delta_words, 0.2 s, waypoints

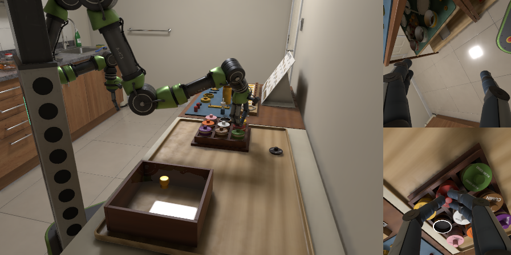R 204 427 1043, 1 100 0, -69 1 -72, 3, tips 0 -11 144, 12 9 146, -12 10 146. L -354 454 1437, 47 82 32, -68 57 -46, 126, tips 0 75 145, 12 -74 147, -12 -74 147. Base. Camera 510, 0 40 92, 100 -1 0

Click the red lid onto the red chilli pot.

R left 1 down 4 tipleft 1 close 3t500504498i500497499m500496499 L right 2 tipaway 0 B500500500
